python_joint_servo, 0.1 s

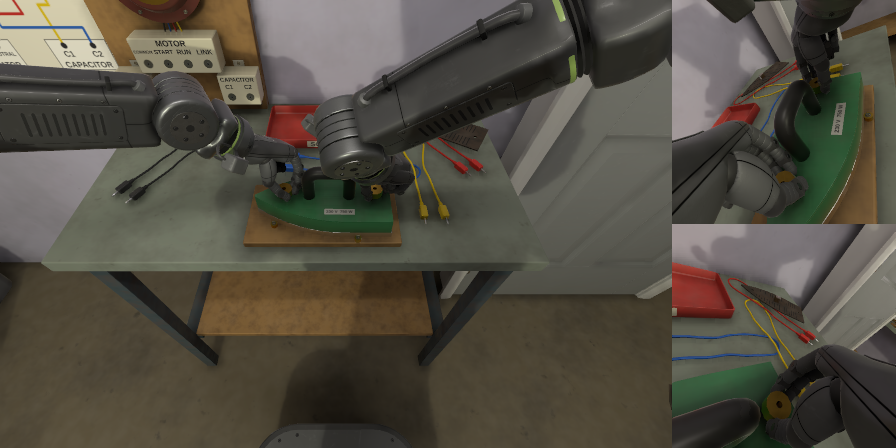R joints 124 11 -127 111 84 -78 151, 495 -67 71, 13 10 -99, 59 -81 0, 19, tips 9 23 104, 21 54 105, 6 54 105, -8 34 49, -18 33 44. L joints 114 44 -121 111 98 -34 20, 494 82 70, -12 -10 -99, -70 71 1, 8, tips 22 -32 102, 20 -50 104, 4 -55 105, -8 -34 48, -18 -34 43. Torso joints 589. Base. Head 0 52. Camera 127 -1 452, 61 0 -79, 0 -100 0
right.servo_j([2.161, 0.198, -2.225, 1.937, 1.460, -1.364, 2.630])
right.gripper.move(0.019)
right.move_thumb(0.009, 0.023, 0.104)
right.move_index(0.021, 0.054, 0.105)
right.move_middle(0.006, 0.054, 0.105)
right.move_ring(-0.008, 0.034, 0.049)
right.move_little(-0.018, 0.033, 0.044)
left.servo_j([1.984, 0.773, -2.108, 1.940, 1.715, -0.599, 0.349])
left.gripper.move(0.008)
left.move_thumb(0.022, -0.032, 0.102)
left.move_index(0.020, -0.050, 0.104)
left.move_middle(0.004, -0.055, 0.105)
left.move_ring(-0.008, -0.034, 0.048)
left.move_little(-0.018, -0.034, 0.043)
torso.move(0.589)
base.move(0.000, 0.000, 0.000)
head.move(-0.001, 0.909)

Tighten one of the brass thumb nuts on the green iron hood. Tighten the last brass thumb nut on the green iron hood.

right.servo_j([2.181, 0.138, -2.253, 1.885, 1.558, -1.375, 2.688])
right.gripper.move(0.003)
right.move_thumb(0.018, 0.044, 0.097)
right.move_index(0.018, 0.043, 0.101)
right.move_middle(0.005, 0.044, 0.101)
right.move_ring(-0.008, 0.035, 0.048)
right.move_little(-0.018, 0.034, 0.044)
left.servo_j([1.912, 0.799, -2.025, 1.881, 1.866, -0.652, 0.080])
left.gripper.move(0.000)
left.move_thumb(0.015, -0.046, 0.096)
left.move_index(0.018, -0.044, 0.102)
left.move_middle(0.004, -0.044, 0.101)
left.move_ring(-0.008, -0.035, 0.048)
head.move(-0.004, 0.907)
